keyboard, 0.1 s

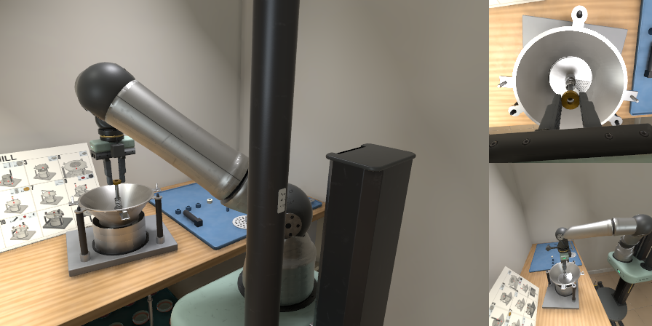R -369 339 915, 0 100 0, 76 0 65, 26. Base. Camera 567, 1 29 96, 100 -2 0

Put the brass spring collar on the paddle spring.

> f2 x26
